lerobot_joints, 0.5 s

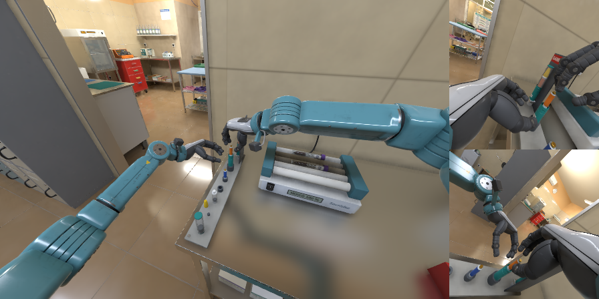R joints 111 46 -99 108 60 -44 44, 594 -116 150, 28 11 -95, 79 53 29, 28, tips 15 26 125, 24 68 126, 7 69 125. L joints 66 8 -44 57 -89 47 -161, 632 -72 78, -28 -86 -43, -95 31 0, 38, tips 15 -20 124, 21 -73 125, 4 -73 125. Torso joints 259. Base. Head -10 36. Camera 174 -15 448, 79 -14 -59, -17 -99 0
{"right_j1.pos": 111.0, "right_j2.pos": 45.7, "right_j3.pos": -99.0, "right_j4.pos": 108.0, "right_j5.pos": 60.0, "right_j6.pos": -43.6, "right_j7.pos": 44.2, "right_grip.pos": 29, "right_thumb_x.pos": 15.1, "right_thumb_y.pos": 25.5, "right_thumb_z.pos": 124.6, "right_index_x.pos": 23.7, "right_index_y.pos": 68.4, "right_index_z.pos": 125.9, "right_middle_x.pos": 6.8, "right_middle_y.pos": 68.9, "right_middle_z.pos": 125.2, "left_j1.pos": 65.7, "left_j2.pos": 7.9, "left_j3.pos": -44.5, "left_j4.pos": 57.4, "left_j5.pos": -88.7, "left_j6.pos": 46.6, "left_j7.pos": -160.7, "left_grip.pos": 40, "left_thumb_x.pos": 14.8, "left_thumb_y.pos": -20.3, "left_thumb_z.pos": 124.2, "left_index_x.pos": 21.1, "left_index_y.pos": -73.5, "left_index_z.pos": 125.5, "left_middle_x.pos": 4.2, "left_middle_y.pos": -73.0, "left_middle_z.pos": 125.2, "t1.pos": 259.1, "forward.pos": 0.0, "left.pos": 0.0, "turn_left.pos": 0.0, "pan.pos": -9.9, "tilt.pos": 36.5}

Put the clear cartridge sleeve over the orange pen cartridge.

{"right_j1.pos": 106.3, "right_j2.pos": 45.9, "right_j3.pos": -97.6, "right_j4.pos": 129.1, "right_j5.pos": 41.0, "right_j6.pos": -53.0, "right_j7.pos": 62.7, "right_grip.pos": 30, "right_thumb_x.pos": 15.3, "right_thumb_y.pos": 25.1, "right_thumb_z.pos": 124.6, "right_index_x.pos": 23.7, "right_index_y.pos": 68.5, "right_index_z.pos": 125.8, "right_middle_x.pos": 6.9, "right_middle_y.pos": 69.1, "right_middle_z.pos": 125.2, "left_j1.pos": 64.7, "left_j2.pos": 4.6, "left_j3.pos": -46.2, "left_j4.pos": 56.3, "left_j5.pos": -90.7, "left_j6.pos": 43.4, "left_j7.pos": -160.0, "left_grip.pos": 33, "left_thumb_x.pos": 15.3, "left_thumb_y.pos": -22.2, "left_thumb_z.pos": 124.3, "left_index_x.pos": 21.0, "left_index_y.pos": -69.6, "left_index_z.pos": 125.5, "left_middle_x.pos": 4.2, "left_middle_y.pos": -71.0, "left_middle_z.pos": 125.2, "t1.pos": 258.7, "forward.pos": -0.1, "left.pos": 0.2, "turn_left.pos": 0.0, "pan.pos": -9.9, "tilt.pos": 36.5}
